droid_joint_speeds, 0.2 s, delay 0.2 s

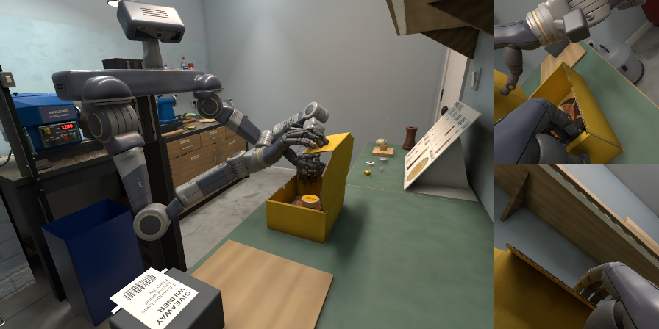R joints -1 24 -44 95 -81 -46 79, 594 2 199, 96 0 -28, 28 0 96, 58, tips 15 12 124, 21 84 125, 4 84 126, -12 83 122, -27 78 110. L joints 38 55 -48 81 81 -93 -65, 518 140 69, 14 -10 -98, 1 99 -10, 8, tips 15 -34 125, 21 -57 125, 4 -58 125, -13 -57 122, -27 -57 110. Torso joints 530. Base. Camera 764 -605 388, -51 80 -32, 85 52 -6

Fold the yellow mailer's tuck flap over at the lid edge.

[0.00, 0.00, 0.00, 0.00, 0.00, 0.00, 0.00, 0.56, 0.000, 0.000, 0.000, 0.003, -0.005, 0.000, 0.000, 0.000, 0.000, 0.000, 0.000, 0.000, 0.000, 0.000, 0.000, 0.00, 0.00, 0.00, 0.00, 0.00, 0.00, 0.00, 0.93, 0.000, 0.000, 0.000, 0.000, 0.000, 0.000, 0.000, 0.000, 0.000, 0.000, 0.000, 0.000, 0.000, 0.000, 0.000, 0.000, 0.000, 0.000, 0.00]
